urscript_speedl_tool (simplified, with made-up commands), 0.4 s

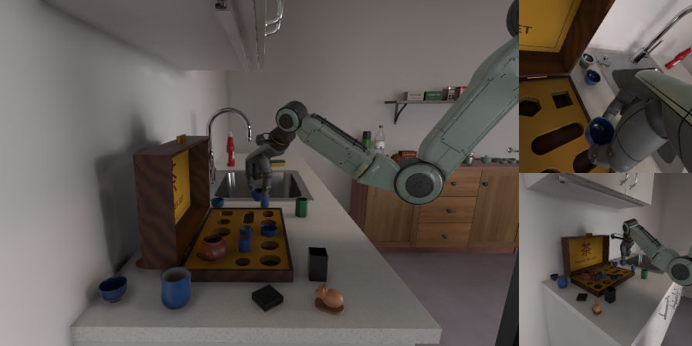R -4 248 819, -1 100 0, -59 -1 81, 27, tips 20 25 149, 20 86 150, 8 54 75, -14 51 68. Base. Camera 354, 0 23 97, 100 0 0

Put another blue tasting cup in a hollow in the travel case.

speedl(in_tool([0.045, -0.173, 0.043, 0.00, 0.00, 0.00]), a=5)
rq_move(230)
set_thumb([0.000, 0.000, 0.000])
set_index([0.000, 0.000, 0.000])
set_middle([0.000, 0.000, 0.000])
set_ring([0.000, 0.000, 0.000])
set_base([0.000, 0.000, 0.000])
